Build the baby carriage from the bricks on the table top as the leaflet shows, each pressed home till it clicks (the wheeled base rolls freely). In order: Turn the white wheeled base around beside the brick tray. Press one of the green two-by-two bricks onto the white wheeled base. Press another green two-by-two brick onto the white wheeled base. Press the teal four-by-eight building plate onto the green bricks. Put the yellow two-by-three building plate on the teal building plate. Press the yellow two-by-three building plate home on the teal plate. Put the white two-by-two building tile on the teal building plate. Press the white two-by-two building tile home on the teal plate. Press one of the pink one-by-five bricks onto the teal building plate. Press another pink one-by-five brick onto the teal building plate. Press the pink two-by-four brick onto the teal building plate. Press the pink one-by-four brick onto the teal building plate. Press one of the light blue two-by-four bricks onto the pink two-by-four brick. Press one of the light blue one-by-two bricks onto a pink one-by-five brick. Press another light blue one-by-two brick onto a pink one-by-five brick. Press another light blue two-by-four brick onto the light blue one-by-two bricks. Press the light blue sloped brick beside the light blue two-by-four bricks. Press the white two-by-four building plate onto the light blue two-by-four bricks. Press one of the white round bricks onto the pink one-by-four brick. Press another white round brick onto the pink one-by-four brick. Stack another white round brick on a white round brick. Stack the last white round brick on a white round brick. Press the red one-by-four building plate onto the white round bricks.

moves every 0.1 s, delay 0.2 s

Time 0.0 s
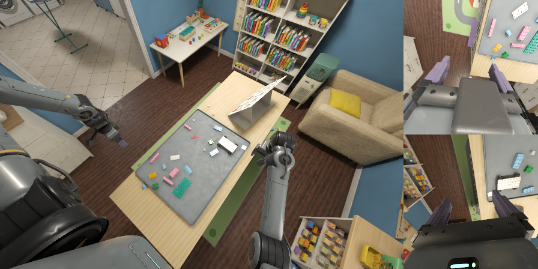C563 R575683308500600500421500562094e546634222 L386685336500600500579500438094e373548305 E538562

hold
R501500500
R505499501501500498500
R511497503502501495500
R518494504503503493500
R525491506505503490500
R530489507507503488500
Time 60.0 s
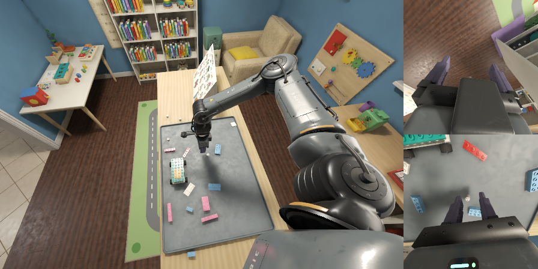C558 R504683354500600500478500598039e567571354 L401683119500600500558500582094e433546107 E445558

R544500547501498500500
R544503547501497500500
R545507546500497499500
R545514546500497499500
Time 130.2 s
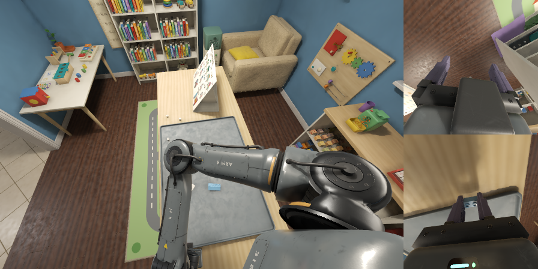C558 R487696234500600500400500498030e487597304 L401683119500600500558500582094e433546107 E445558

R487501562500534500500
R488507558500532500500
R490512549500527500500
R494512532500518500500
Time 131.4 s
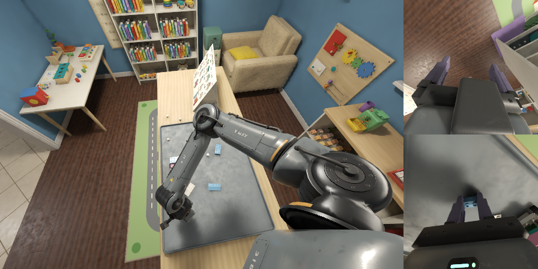C558 R479702271500600500422500563030e506596330 L401683119500600500558500582094e433546107 E445558

hold
hold
hold
hold
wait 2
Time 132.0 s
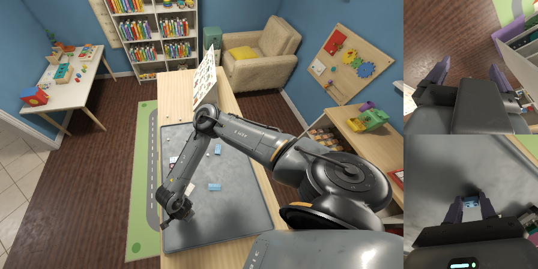C558 R479702271500600500422500563040e506596330 L401683119500600500558500582094e433546107 E445558

hold
R500495500
R500490500500501500500
R500484500500505500500
R501482500500511500491
R501488500500521500500
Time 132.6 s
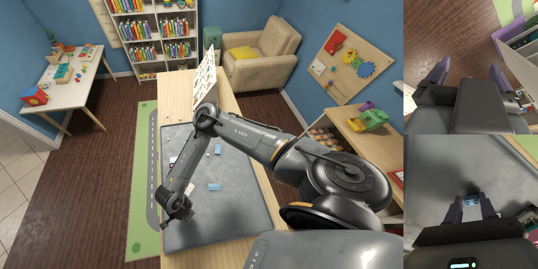C558 R479699271500600500423500564040e506594331 L401683119500600500558500582094e433546107 E445558

R501496500500530500500
R501500500500536500500
R501500500500539500500
R501500500501540500500
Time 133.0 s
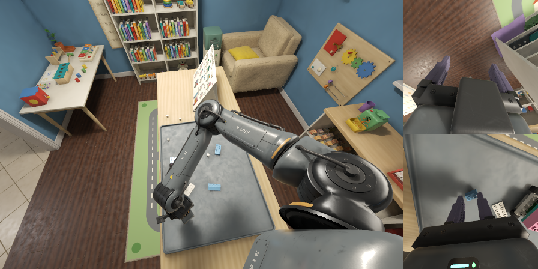C558 R480694271500600500451500587031e509595332 L401683119500600500558500582094e433546107 E445558

R501500501501540500500
R501500500500541500500e502502501
R501500501500540500500e498496501
R501500501500536500500
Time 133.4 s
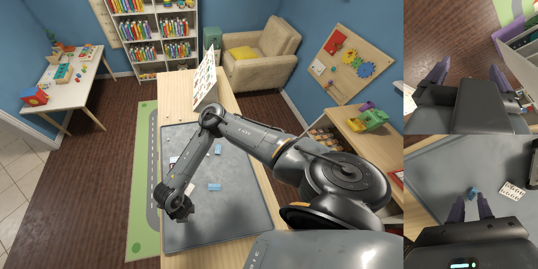C558 R480694271500600500511500599031e511598332 L401683119500600500558500582094e433546107 E445558

R501500500500530500500
R501500499500520500500
R500500500500511500500
hold
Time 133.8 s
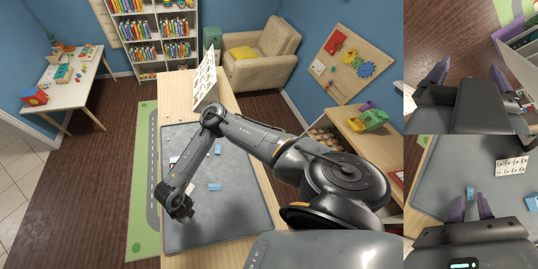C558 R481694272500600500558500582031e512599332 L401683119500600500558500582094e433545107 E445558

hold
hold
hold
hold
hold
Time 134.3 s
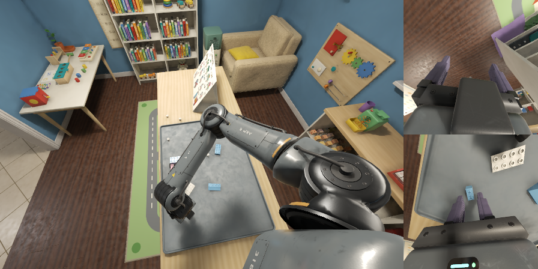C558 R480694272500600500563500578031e512600332 L401683119500600500558500582094e433545107 E445558

hold
R499506500e498500499
R499512500
R499515500
R500516500500500500469
R500511500
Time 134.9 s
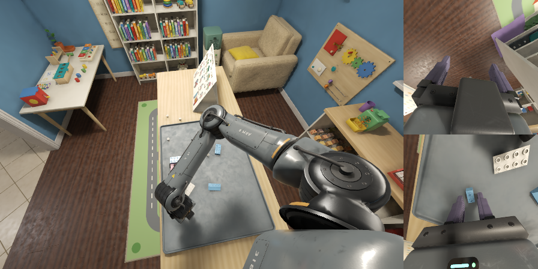C558 R480698272500600500563500578031e512601332 L401683119500600500558500582094e433545108 E445558

R499505500
hold
hold
hold
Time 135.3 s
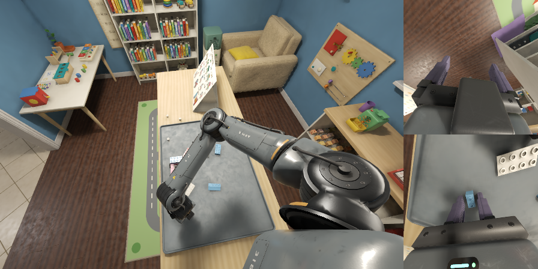C558 R480702272500600500563500578023e512603331 L401683119500600500558500582094e433545108 E445558

hold
hold
R501497500
R500493501500501500500
R498483505500502500500
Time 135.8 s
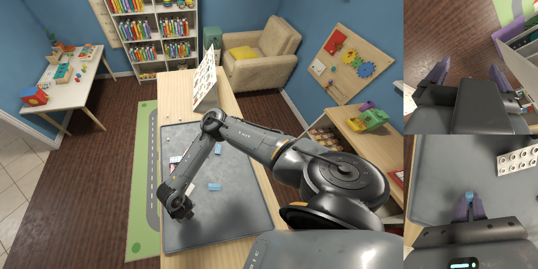C558 R480701272500600500563500578014e512602331 L401683119500600500558500582094e433545108 E445558

R495472512500505500500e501480511
R489463526500511500500e501463518
R484458541500517500500e504452521
R480461551500522499500e511453522
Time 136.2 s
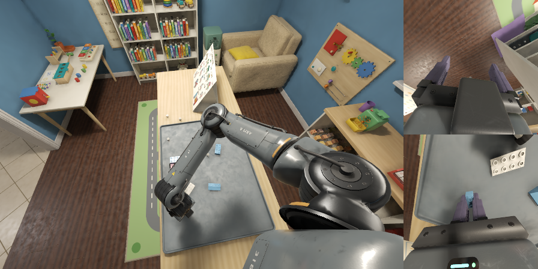C558 R478692276500600500568500574014e513593336 L401683119500600500558500582094e433545108 E445558

R478468556500525499500
R477480558500526500500
R478490557500525500500
R480496550500522500500
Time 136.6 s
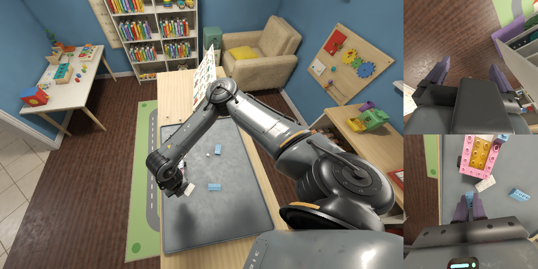C558 R469677298500600500589500546014e520578344 L401683119500600500558500582094e433546107 E445558

R483499541500518500500
R489500526501512500500
R495500513501506501500
R498501504
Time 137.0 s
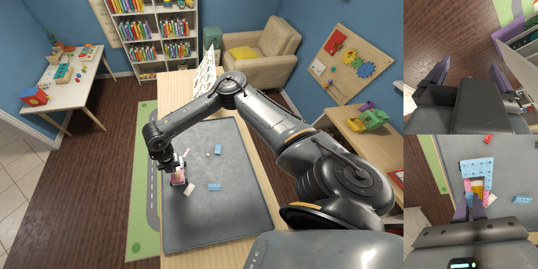C558 R461675319500600500599500517014e523577346 L401683119500600500558500582094e433546107 E445558

hold
R500500500
hold
hold
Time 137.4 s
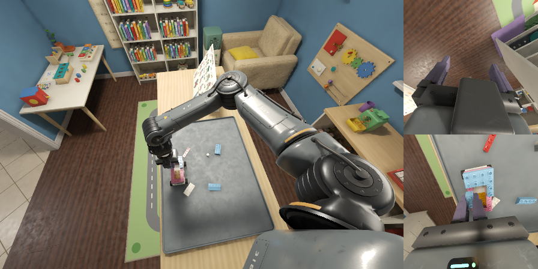C558 R460675321499600500599500514014e523578346 L401683119500600500558500582094e433546107 E445558

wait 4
R500504500
R500508501
R500511501
R500511501
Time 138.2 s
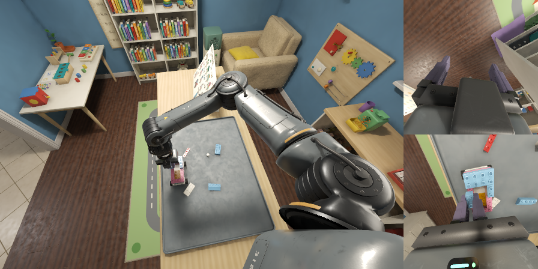C558 R461677321500600500599500514014e523578346 L401683119500600500558500582094e433546107 E445558

R500509501
R500507501
R500505501
R500503501
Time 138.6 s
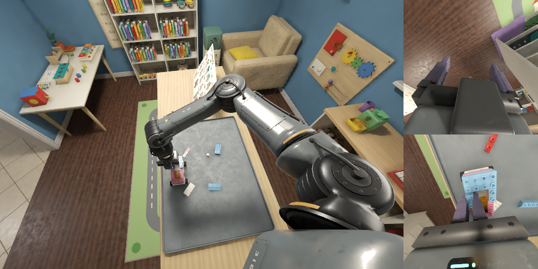C558 R461681322500600500599500514014e523581345 L401683119500600500558500582094e433546107 E445558

R500503500
R501503499
R501503499
hold
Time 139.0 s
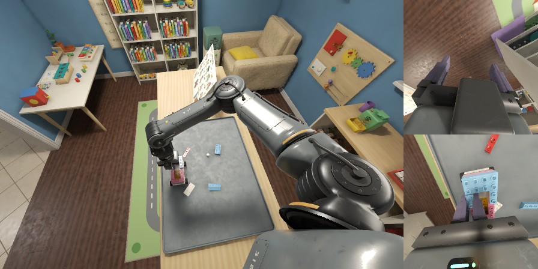C558 R461682322499600500599501514014e523581345 L401683119500600500558500582094e433546107 E445558

hold
hold
R501504499500500499500
R502507499
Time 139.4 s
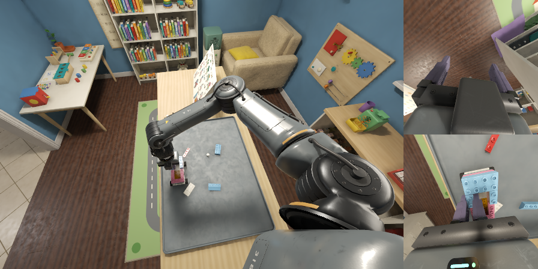C558 R461682322499600500599501514014e523581345 L401683119500600500558500582094e433546107 E445558

hold
R503506499
hold
hold
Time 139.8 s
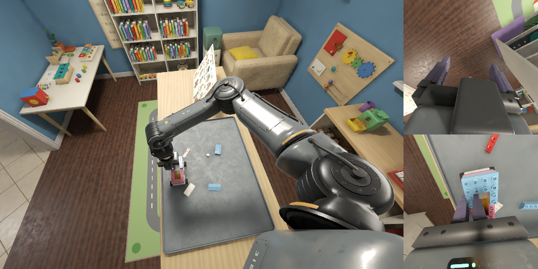C558 R461683322500600500599500514014e522582345 L401683119500600500558500582094e433546107 E445558

hold
R502504500500500500510
R501502500500500500506
R501501500
Re499497500
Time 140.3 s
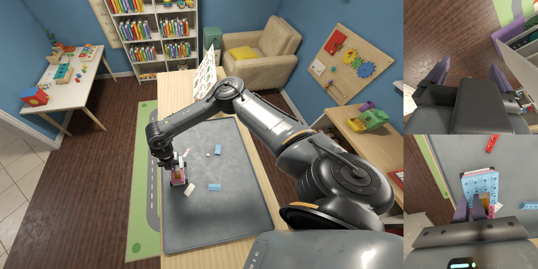C558 R461683322500600500599500514014e522582345 L401683119500600500558500582094e433546107 E445558

hold
hold
hold
hold
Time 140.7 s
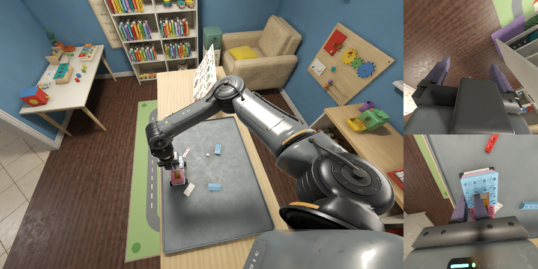C558 R461683322500600500599500514020e522581345 L401683119500600500558500582094e433546107 E445558

hold
R500496500
R500490500500500500540
R503481502500498500540
R510475506500495500540
R524480513500486500540
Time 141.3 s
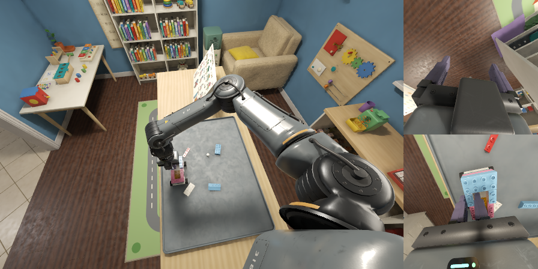C558 R461680322500600500599500514020e523579346 L401683119500600500558500582094e433546107 E445558

R538489521500478500540
R551498527500471499540
R557506531500467499528e555491513
R559516532500466500500e558494509
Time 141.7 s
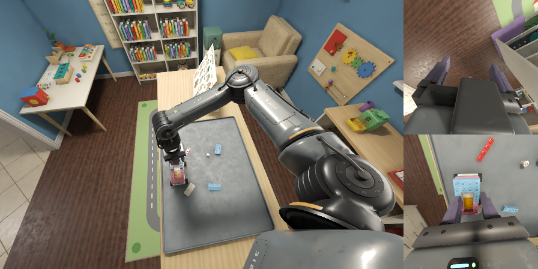C558 R474672329500600500592500539059e540573352 L401683119500600500558500582094e433546107 E445558

R559525532500466500500
R559531531499465500500
R558533531500466500500
R553530529500469500500
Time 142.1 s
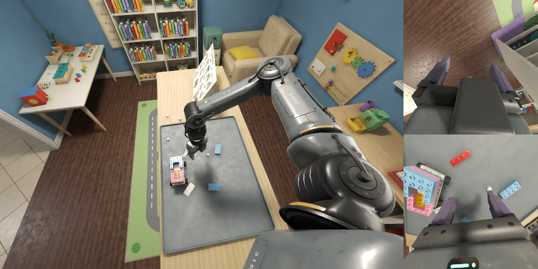C558 R500680343500600500560500580079e564572354 L401682119500600500558500582094e433545108 E445558

R544525524500474500500
R528516515500483500500
R514508507500491500500e505497499
R504503503e500497500
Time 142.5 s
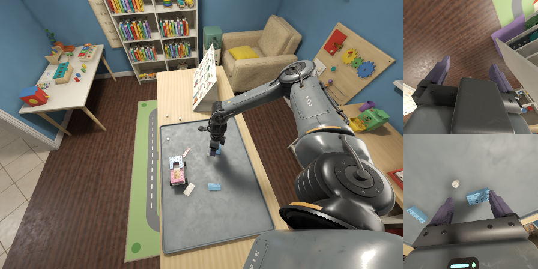C558 R522692354500600500521500598079e578574352 L401682119500600500558500582094e433545108 E445558

hold
hold
hold
hold
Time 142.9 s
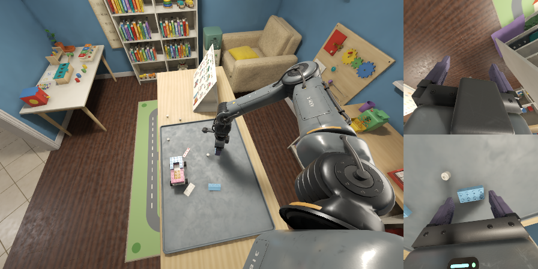C558 R524694356500600500517500599079e578574352 L401683119500600500558500582094e433546107 E445558

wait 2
R500506501
R499512501
R499515501
R500515500500499500460e498511499
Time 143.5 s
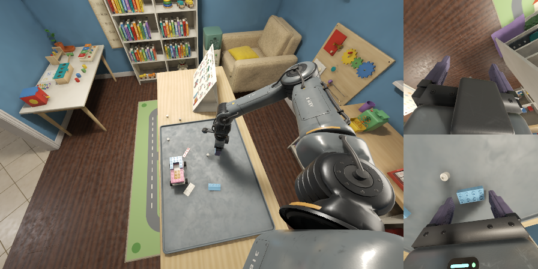C558 R523697356500600500517500599079e576575352 L401683119500600500558500582094e433546107 E445558

R501511500500499500460
R501505500501500500460
R499501501
R500501500500500500460
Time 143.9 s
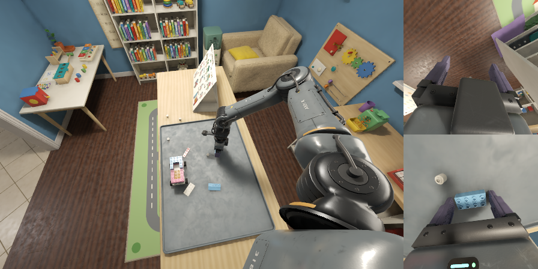C558 R523702356500600500516500599068e575578352 L401683119500600500558500582094e433545108 E445558

R500500500500500500490
R500501500500500500490
R500500500500500500490
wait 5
R500497500
R498491499500502500500
R489479494500507500500
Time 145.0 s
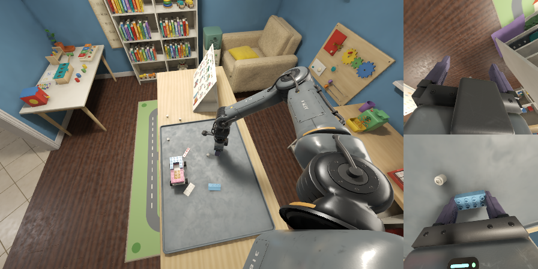C558 R523701356500600500516500599062e575578352 L401683119500600500558500582094e433545107 E445558

R478466487499514500500
R462457478499524500500
R449454471500532500500
R442459466500536499500e453493506
